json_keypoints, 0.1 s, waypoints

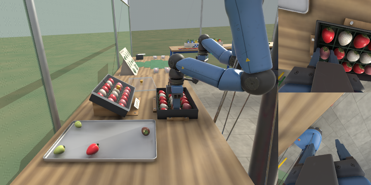R 308 -383 91, 0 0 -100, 1 -100 0, 71. L 269 170 42, 0 0 -100, 49 -87 0, 32. Base. Camera -52 935 421, 54 -77 -34, -83 -55 -5
{"right": {"points": [308.5, -382.9, 210.5, 307.7, -337.8, 90.4, 308.2, -428.3, 90.6]}, "left": {"points": [269.2, 169.9, 161.7, 281.8, 146.9, 41.7, 256.0, 192.4, 41.7]}, "base": [0.0, 0.0, 0.000]}

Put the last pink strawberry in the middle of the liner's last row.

{"right": {"points": [308.6, -382.9, 211.2, 307.8, -337.8, 91.1, 308.3, -428.3, 91.3]}, "left": {"points": [269.1, 169.9, 155.7, 283.2, 145.4, 35.7, 254.7, 193.9, 35.6]}, "base": [0.1, 0.1, 0.000]}
